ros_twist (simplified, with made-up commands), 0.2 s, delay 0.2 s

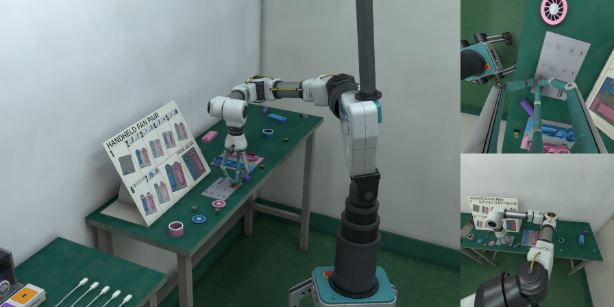R 464 -107 26, 0 0 -100, 70 -71 0, 0, tips 0 -7 200, 4 3 200, -5 4 199. Base. Camera 551 1823 1097, -3 -90 -44, -100 3 0

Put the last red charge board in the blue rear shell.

twist: {linear: {x: -0.013, y: -0.074, z: 0.045}, angular: {x: 0.01, y: -0.01, z: -0.60}}
gripper: {position: 0.005}
thumb: {thumb_x: 0.000, thumb_y: 0.000, thumb_z: 0.000}
index: {index_x: 0.000, index_y: 0.000, index_z: 0.000}
middle: {middle_x: 0.000, middle_y: 0.000, middle_z: 0.000}
cmd_vel: {linear: {x: 0.000, y: 0.000}, angular: {z: 0.00}}
